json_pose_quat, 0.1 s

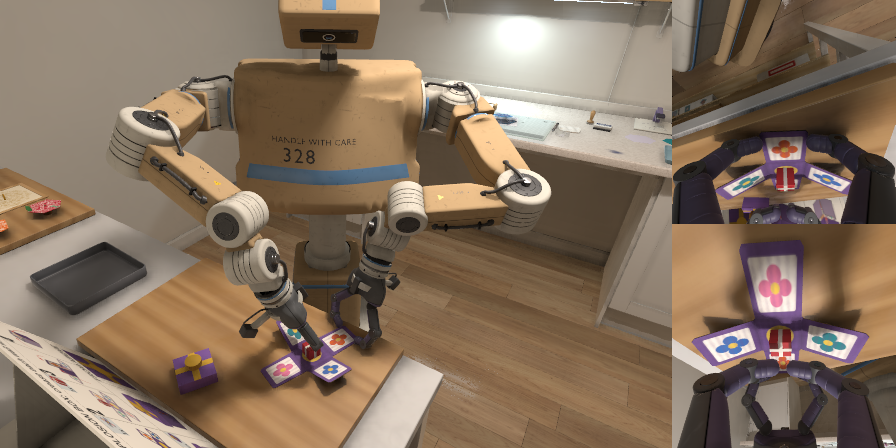R 381 -37 934, -23 36 -90, -87 -50 2, 7, tips 0 -13 130, 0 10 130. L 337 34 893, 23 -33 -92, 82 58 0, 44, tips 0 31 130, 0 -30 130. Base. Camera 969 -17 1530, -86 4 -51, 3 100 1
{"right": {"position": [0.381, -0.037, 0.934], "rotation": [0.102, -0.844, 0.489, 0.195], "gripper": 0.007, "thumb": [0.000, -0.013, 0.130], "index": [0.000, 0.010, 0.130]}, "left": {"position": [0.337, 0.034, 0.893], "rotation": [0.182, 0.451, 0.869, -0.095], "gripper": 0.044, "thumb": [0.000, 0.031, 0.130], "index": [0.000, -0.030, 0.130]}, "base": [0.000, 0.000, 0.000]}

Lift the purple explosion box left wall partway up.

{"right": {"position": [0.384, -0.033, 0.926], "rotation": [0.103, -0.864, 0.450, 0.200], "gripper": 0.003, "thumb": [0.000, -0.011, 0.129], "index": [0.000, 0.006, 0.129]}, "left": {"position": [0.337, 0.034, 0.891], "rotation": [0.183, 0.451, 0.869, -0.093], "gripper": 0.029, "thumb": [0.000, 0.028, 0.129], "index": [0.000, -0.025, 0.130]}}
